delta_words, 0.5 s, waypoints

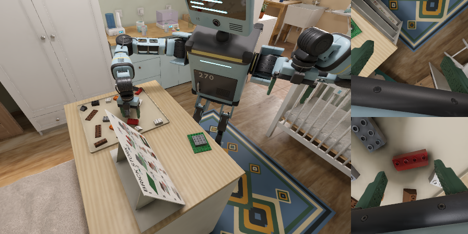R -245 680 761, 0 100 0, 99 0 -13, 78. L 441 397 573, 0 100 0, 89 0 -45, 110. Base. Camera 1583, 1 67 74, 100 -2 0

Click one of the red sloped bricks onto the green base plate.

R right 3 down 39 tipaway 0 L right 0 B500500500
